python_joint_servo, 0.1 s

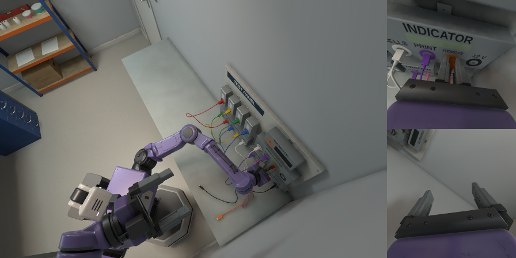R joints 157 1 104 32 89 82 -148, 404 60 785, 71 69 -16, -43 60 68, 94. L joints 115 36 71 78 19 100 54, 711 328 260, 64 59 -50, 68 -74 0, 15. Torso joints 689. Base. Camera 510 17 1235, -21 41 -89, 96 24 -12
right.servo_j([2.745, 0.016, 1.819, 0.550, 1.560, 1.428, -2.578])
right.gripper.move(0.094)
left.servo_j([1.998, 0.633, 1.246, 1.367, 0.335, 1.745, 0.950])
left.gripper.move(0.015)
torso.move(0.689)
base.move(0.000, 0.000, 0.000)

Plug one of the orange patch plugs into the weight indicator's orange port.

right.servo_j([2.741, 0.001, 1.818, 0.528, 1.562, 1.429, -2.589])
left.servo_j([1.984, 0.628, 1.248, 1.338, 0.329, 1.717, 0.953])
left.gripper.move(0.000)
base.move(0.000, 0.000, 0.001)
